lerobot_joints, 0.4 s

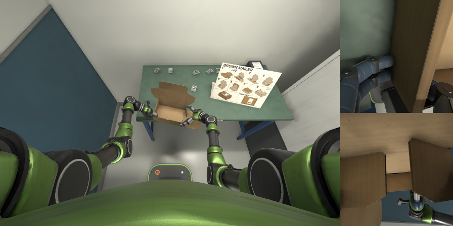R joints 9 -2 76 72 -39 163, 535 -105 46, 20 83 -52, -97 23 1, 126, tips 0 -89 136, 12 83 141, -12 85 139. L joints 7 17 60 59 -97 68, 530 128 23, -2 -37 -93, -19 -91 37, 6, tips 0 11 141, 12 -12 144, -12 -14 144. Torso joints 746. Base. Head 0 62. Camera 98 0 912, 47 0 -88, 0 -100 0
{"right_j1.pos": 9.0, "right_j2.pos": -2.0, "right_j3.pos": 76.3, "right_j4.pos": 72.0, "right_j5.pos": -39.3, "right_j6.pos": 162.7, "right_grip.pos": 100, "right_thumb_x.pos": 0.0, "right_thumb_y.pos": -89.1, "right_thumb_z.pos": 135.6, "right_index_x.pos": 11.5, "right_index_y.pos": 83.1, "right_index_z.pos": 140.5, "right_middle_x.pos": -11.5, "right_middle_y.pos": 85.4, "right_middle_z.pos": 139.1, "left_j1.pos": 6.7, "left_j2.pos": 16.9, "left_j3.pos": 59.9, "left_j4.pos": 58.7, "left_j5.pos": -97.1, "left_j6.pos": 67.6, "left_grip.pos": 5, "left_thumb_x.pos": 0.0, "left_thumb_y.pos": 10.6, "left_thumb_z.pos": 141.2, "left_index_x.pos": 11.5, "left_index_y.pos": -12.2, "left_index_z.pos": 143.9, "left_middle_x.pos": -11.5, "left_middle_y.pos": -13.5, "left_middle_z.pos": 144.1, "t1.pos": 745.7, "forward.pos": 0.0, "left.pos": 0.0, "turn_left.pos": 0.0, "pan.pos": 0.0, "tilt.pos": 62.0}

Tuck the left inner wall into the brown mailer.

{"right_j1.pos": 8.9, "right_j2.pos": -2.0, "right_j3.pos": 76.2, "right_j4.pos": 72.2, "right_j5.pos": -39.4, "right_j6.pos": 162.4, "right_grip.pos": 100, "right_thumb_x.pos": 0.0, "right_thumb_y.pos": -78.6, "right_thumb_z.pos": 141.1, "right_index_x.pos": 11.5, "right_index_y.pos": 72.8, "right_index_z.pos": 144.6, "right_middle_x.pos": -11.5, "right_middle_y.pos": 79.0, "right_middle_z.pos": 142.3, "left_j1.pos": 7.2, "left_j2.pos": 18.9, "left_j3.pos": 56.5, "left_j4.pos": 58.2, "left_j5.pos": -98.3, "left_j6.pos": 65.3, "left_grip.pos": 0, "left_thumb_x.pos": 0.0, "left_thumb_y.pos": -9.8, "left_thumb_z.pos": 131.0, "left_index_x.pos": 11.5, "left_index_y.pos": 8.7, "left_index_z.pos": 135.2, "left_middle_x.pos": -11.5, "left_middle_y.pos": 6.6, "left_middle_z.pos": 136.2, "t1.pos": 745.8, "forward.pos": 0.1, "left.pos": -0.2, "turn_left.pos": 0.0, "pan.pos": 0.0, "tilt.pos": 62.0}
